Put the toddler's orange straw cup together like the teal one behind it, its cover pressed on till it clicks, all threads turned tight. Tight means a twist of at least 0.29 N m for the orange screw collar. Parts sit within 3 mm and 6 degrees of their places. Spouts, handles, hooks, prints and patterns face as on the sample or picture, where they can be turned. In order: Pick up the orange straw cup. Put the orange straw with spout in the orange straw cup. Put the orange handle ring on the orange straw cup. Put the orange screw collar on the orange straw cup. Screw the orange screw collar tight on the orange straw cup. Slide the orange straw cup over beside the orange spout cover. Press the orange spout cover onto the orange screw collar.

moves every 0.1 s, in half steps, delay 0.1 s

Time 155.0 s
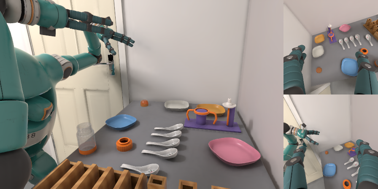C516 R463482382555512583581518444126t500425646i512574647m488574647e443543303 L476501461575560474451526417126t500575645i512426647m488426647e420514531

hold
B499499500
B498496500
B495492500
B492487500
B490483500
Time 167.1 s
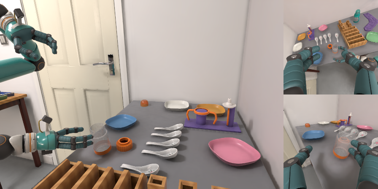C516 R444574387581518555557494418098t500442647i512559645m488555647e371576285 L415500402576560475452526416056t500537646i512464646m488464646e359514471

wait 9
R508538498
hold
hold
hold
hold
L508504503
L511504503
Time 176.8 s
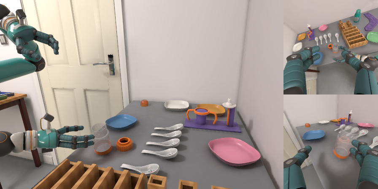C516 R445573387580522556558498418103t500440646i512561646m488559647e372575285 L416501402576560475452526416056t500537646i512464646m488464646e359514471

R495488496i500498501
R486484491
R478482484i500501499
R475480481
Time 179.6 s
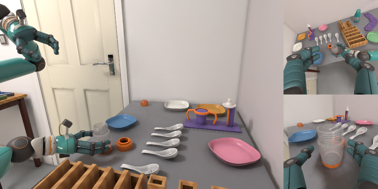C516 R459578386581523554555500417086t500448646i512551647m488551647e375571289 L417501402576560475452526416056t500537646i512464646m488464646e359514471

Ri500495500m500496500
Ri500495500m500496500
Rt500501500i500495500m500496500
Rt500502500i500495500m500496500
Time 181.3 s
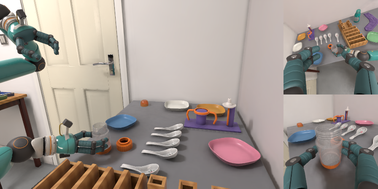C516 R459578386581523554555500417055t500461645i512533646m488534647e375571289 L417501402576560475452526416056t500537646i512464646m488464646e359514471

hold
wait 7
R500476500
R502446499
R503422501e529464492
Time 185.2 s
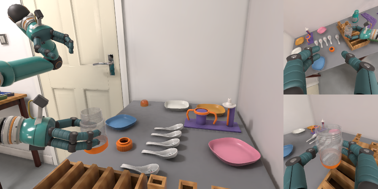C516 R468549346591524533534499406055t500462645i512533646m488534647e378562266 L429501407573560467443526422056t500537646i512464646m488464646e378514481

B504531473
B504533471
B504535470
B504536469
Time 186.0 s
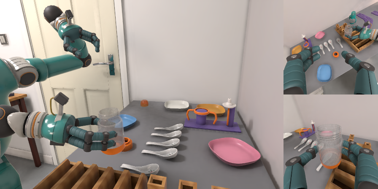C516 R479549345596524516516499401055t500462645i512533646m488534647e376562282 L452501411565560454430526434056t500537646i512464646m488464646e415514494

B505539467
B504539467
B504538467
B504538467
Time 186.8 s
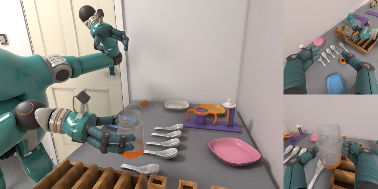C516 R491549341597524496496499400055t500462645i512533646m488534647e378562300 L479501411555560442418526449056t500537646i512464646m488464646e458514499

B504533471
B503532473
B503530475
B503527477
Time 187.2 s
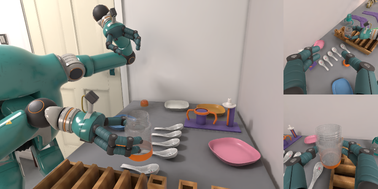C516 R497549338596524487486499401055t500462645i512533646m488534647e380562309 L491501409549560437413526457056t500537646i512464646m488464646e481514499

B503525478
B502523480
B502520482
B502518485
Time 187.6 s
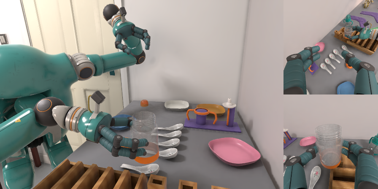C516 R499549336595524481481499402055t500462645i512533646m488534647e381562313 L497501408545560434411526462056t500537646i512464646m488464646e492514498

B501515487
B501512489
B501509492
B501507494
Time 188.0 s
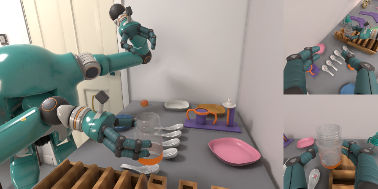C516 R501549335594524478477499403055t500462645i512533646m488534647e382562317 L502501406543560433410526466056t500537646i512464646m488464646e500514496

B500504497
hold
hold
hold
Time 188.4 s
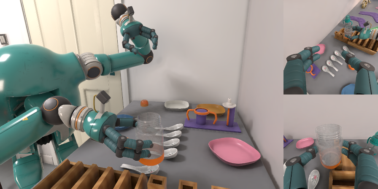C516 R502549334594524477476499403055t500462645i512533646m488534647e383562318 L503501406542560432409526466056t500537646i512464646m488464646e503514496

hold
hold
hold
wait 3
L501502497501500502500
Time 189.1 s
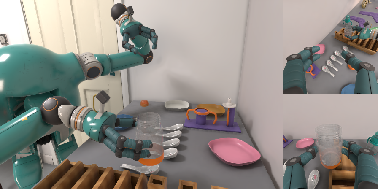C516 R502549334594524477476499403055t500462645i512533646m488534647e383562318 L503501406542560432409526466056t500537646i512464646m488464646e503514496

L502502495
L505502493500500504500e505502493
L506502490498500505500e507506492
L505504488499502507500e507506492
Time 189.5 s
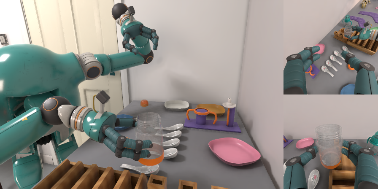C516 R502549334594524477476499403055t500462645i512533646m488534647e383562318 L504502404540562432409523466056t500537646i512464646m488464646e504514495

L507506487501502506500e508504489
L508506485502500508500e509498486
L509508482500500509500e508500485
L510510479500500509500e509500482
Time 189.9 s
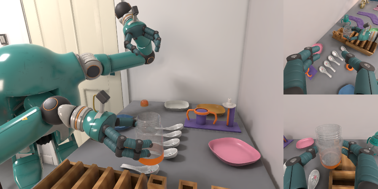C516 R502549334594524477476499403055t500462645i512533646m488534647e383561318 L505503402536564433407518467056t500537646i512464646m488464646e505514493

L511508478503500510500e511498483
L513508477503500510500e511496478
L514512475502500513500e511500478
L516512474502498513500e511498481
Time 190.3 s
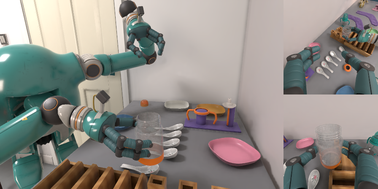C516 R502549334594524477476499403055t500462645i512533646m488534647e383562318 L507505397531568434406512468056t500537646i512464646m488464646e507514489

L516514474504498512500e510496484
L518516473504498512500e510496477
L519516472504496512500e511496474
L521516471505496511500e510492477
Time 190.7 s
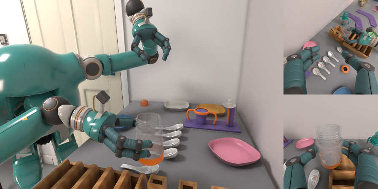C516 R502549334594524477476499403055t500462645i512533646m488534647e383562318 L511509390525572436406503467056t500537646i512464646m488464646e510513484

L523516470505496511500e510492477
L524518472505494511500e510490475
L527520475507492510500e508488480
L528520476507490510500e507486478
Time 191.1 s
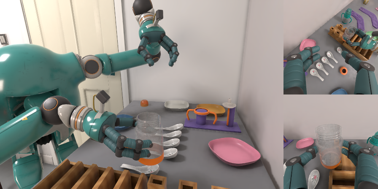C516 R502549334594524477476499403055t500462645i512533646m488534647e383561318 L516513384521577440407497463056t500537646i512464646m488464646e512511479

L529520478507490510500e506486481
L533520481506488508500e504484482
L537520484506486508500e504486482
L540522486508486507500e504486482
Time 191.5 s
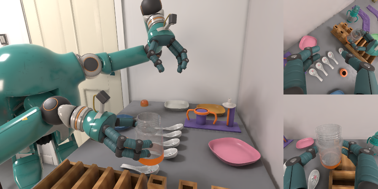C516 R502549334594524477476499403055t500462645i512533646m488534647e383561318 L523517379520582447411493455056t500537646i512464646m488464646e513508475

L543522491508486507500
L543520496508484507500e500480491
L545522500507482505500e500482491
L549520504507482505500e499482494
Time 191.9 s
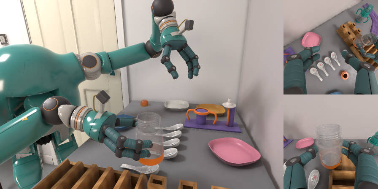C516 R502549334594524477476499403055t500462645i512533646m488534647e383562318 L532522378521587455417491445056t500537646i512464646m488464646e514504472

L549520508507480505500e498484496
L550518515506480504500e496480497
L550520519508480503500e497486499
L552518523508480503500e496482500
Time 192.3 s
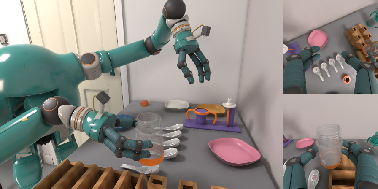C516 R502549334594524477476499403055t500462645i512533646m488534647e383562318 L543527380524590463426492433056t500537646i512464646m488464646e513501471

L552518527506478504500e496488502
L550516533505478502500e496490505
L548518536505478502500e496488505
L549516538505478502500e494486505
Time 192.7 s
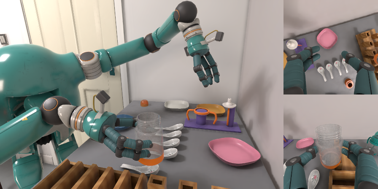C516 R502549334594524477476499403055t500462645i512533646m488534647e383562318 L554531386527592471438494422056t500537646i512464646m488464646e513498471

L545516540505480502500
L541516540504480503500
L540518543504480503500
L538516543505482502500e494492505
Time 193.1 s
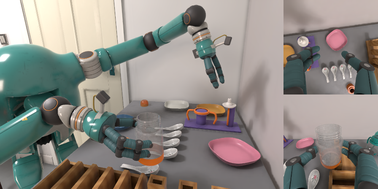C516 R502549334594524477476499403055t500462645i512533646m488534647e383562318 L564534395529593479451495413056t500537646i512464646m488464646e512496472

L534514541504484500500e495490507
L532514540503484501500e494496510
L528518542504484503500e496498506
L525514539503484501500
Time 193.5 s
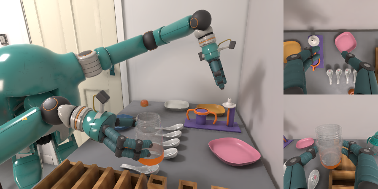C516 R502549334594524477476499403055t500462645i512533646m488534647e383562318 L572538405530594486464498407056t500537646i512464646m488464646e511495474

L522512534503486501500
L518512531503488501500
L516510528503490501500
L514510527501492502500
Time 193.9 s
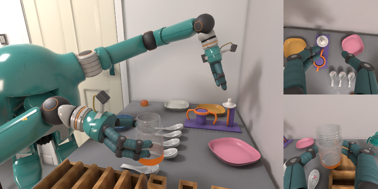C516 R502549334594524477476499403055t500462645i512533646m488534647e383561318 L576540412531595490472499404056t500537646i512464646m488464646e510495475

L512508523501492502500
L509506518
L506506512502496499500
L503504510502496499500
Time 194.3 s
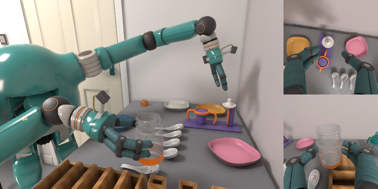C516 R502549334594524477476499403055t500462645i512533646m488534647e383562318 L579542416530595492477499403056t500537646i512464646m488464646e510495476

L501502506
hold
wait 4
L497498499
L496496500
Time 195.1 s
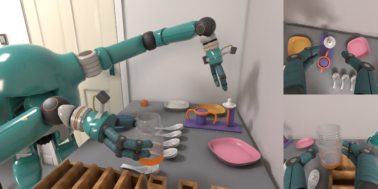C516 R502549334594524477476499403055t500462645i512533646m488534647e383561318 L579542418531595493478500402056t500537646i512464646m488464646e510495476

L496496502
Rt500534490m500472491
hold
hold
L513518498t500495500i500505500m500505500
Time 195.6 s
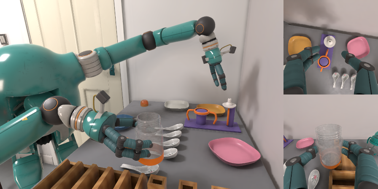C516 R502549334594524477476499403055t500462645i512533646m488534646e383561318 L578542418531595493478500402056t500537646i512464646m488464646e509495477

L524534499t500488500i500512500m500512500
L526542498t500496499i500503500m500503500
L524542499t500498500i500502500m500502500
L517538498t500499500i500501500m500501500
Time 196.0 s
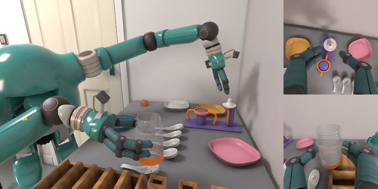C516 R502549334594524477476499403055t500462645i512533646m488534646e383561318 L582548417530595493478500402041t500529646i512471647m488471647e511496474

L514534497t500494499i500504499m500504499
L513530498t500497500i500503500m500503500
L509526500
L504516500t500497500i500503500m500503500
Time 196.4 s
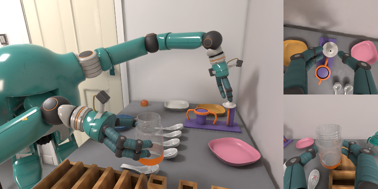C516 R502549334594524477476499403055t500462645i512533646m488534646e383561318 L586555417530595493478500402037t500527645i512473646m488473646e512498472

Lt500499500i500501500m500501500
Lt500496499i500503499m500503499
Lt500497500i500503500m500503500
Lt500496500i500504500m500504500
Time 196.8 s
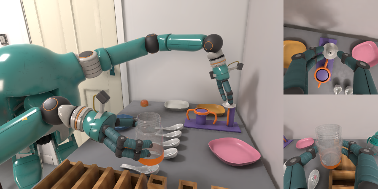C516 R502549334594524477476499403055t500462645i512533646m488534646e383561318 L586558417531595493478500402032t500524645i512475646m488475646e513498471

Lt500497501i500504501m500504501
Lt500496500i500504500m500504500
Lt500496500i500505500m500505500
Lt500495500i500505500m500505500
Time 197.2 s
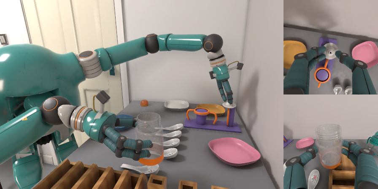C516 R502549334594524477476499403055t500462645i512533646m488534646e383561318 L586558417531595493478500402021t500519645i512481646m488481646e513498472

Lt500495500i500505500m500505500
Lt500495500i500505500m500505500
Lt500495500i500505500m500505500
Lt500495500i500505500m500505500
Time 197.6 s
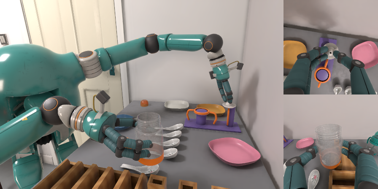C516 R502549334594524477476499403055t500462645i512533646m488534646e383561318 L586557417531595493478500402009t500513645i512487647m488487647e513498472

Lt500495500i500505500m500505500
Lt500501500i500500499m500505500
Lt500501500m500505500
L502502499m500506500
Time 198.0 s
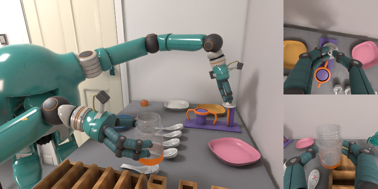C516 R502549334594524477476499403055t500462645i512533646m488534646e383561318 L586557417531595493478500402006t500513646i512487646m488491647e513498472

Lt500496499i500503500m500501499
L500502500t500493497i500504499m500502498
Li500504499
Lt500496498
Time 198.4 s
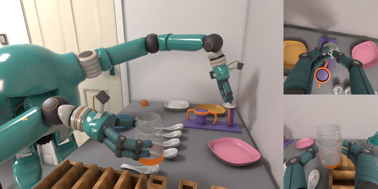C516 R502549334594524477476499403055t500462645i512533646m488534646e383561318 L586557417531595493478500402004t500511645i512488646m488493646e513498471

Lm500501500
Li500504499
Lt500497499m500499500
hold
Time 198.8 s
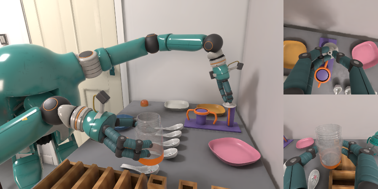C516 R502549334594524477476499403055t500462645i512533646m488534646e383561318 L586557417531595493478500402003t500511645i512488646m488494646e513498471

hold
Lm500499501
L500502500
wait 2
L502474499t500496499i500505498
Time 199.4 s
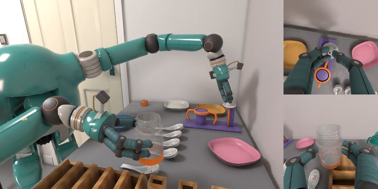C516 R502549334594524477476499403055t500462645i512533646m488534646e383561318 L586557417531595493478500402003t500511645i512488646m488494646e513498471

L502442499
L500414500t500497499i500504499m500501500
L500400500
L500396500
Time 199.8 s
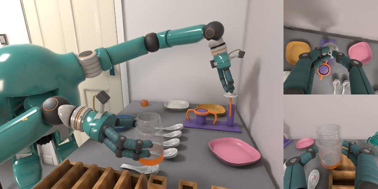C516 R502549334594524477476499403055t500462645i512533646m488534646e383561318 L586540417531595493478500402003t500511646i512488647m488494646e513496470

L499398498i500505498
L493398495
L485400488500504500500e504476464
L470406477500508500500
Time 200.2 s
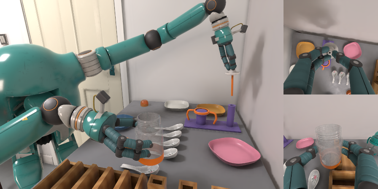C516 R502549334594524477476499403055t500462645i512533646m488534646e383562318 L585521416530595493478500403003t500511646i512488647m488494646e514494465

L453418466500510500500
L439438455502514499500
L428456447500518500500
L421474442501520502500
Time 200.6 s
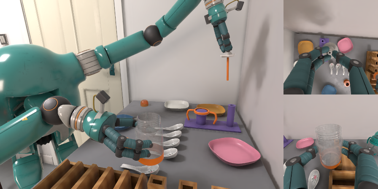C516 R502549334594524477476499403055t500462645i512533646m488534646e383562318 L574504408530595490469500405003t500511646i512488647m488494646e513490460

L416488437501520502500
L416498437501520502500
L417500439499520503500e499494494
L416500437498520501500
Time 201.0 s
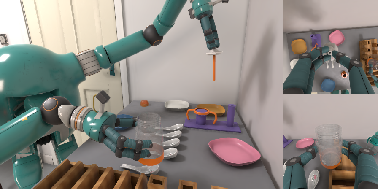C516 R502549334594524477476499403055t500462645i512533646m488534646e383562318 L556502394528595486454500411003t500511646i512488647m488494646e514489459

L416500437498520501500
L417500439501520502500
L417500439501520502500
L416500437498522501500
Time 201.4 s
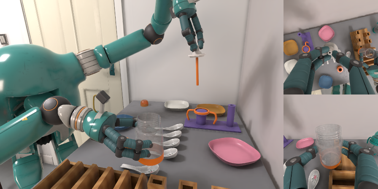C516 R502549334594524477476499403055t500462645i512533646m488534646e383562318 L537502381525595482441500419003t500511646i512488646m488494646e514488455

L417500439498522501500e500488460
L417500439501520502500
L414500438501520502500
L416500437498520501500e492482450
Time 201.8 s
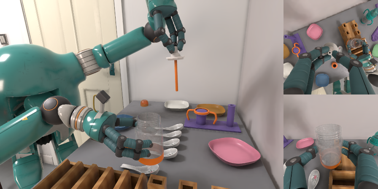C516 R502549334594524477476499403055t500462645i512533646m488534646e383562318 L518502367522595479429500429003t500511646i512488646m488494646e514486445

L417500439498520501500e487474453
L418500441501520502500e486480442
L422500444501520502500e486488438
L438500453498516501500e487490453
